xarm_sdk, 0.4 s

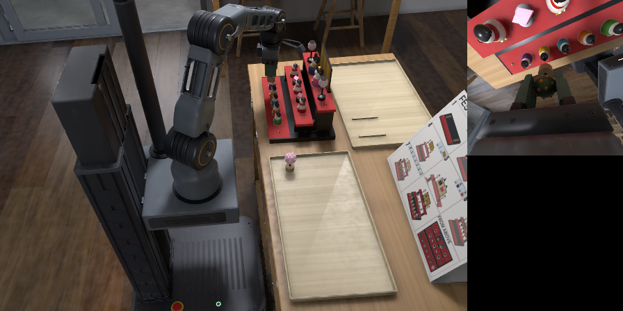R 338 379 140, 0 -1 -100, -22 -97 1, 35. Base. Camera 175 -831 962, 0 70 -72, 100 -6 -6
arm.set_servo_cartesian([337.6, 379.3, 139.9, 179.6, -0.2, -13.0])
arm.set_gripper_position(312)
base.move(0.0, 0.0, 0.0)

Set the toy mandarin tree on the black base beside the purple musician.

arm.set_servo_cartesian([348.3, 467.5, 115.2, 179.6, -0.2, -3.2])
arm.set_gripper_position(259)
base.move(0.1, 0.0, 0.0)
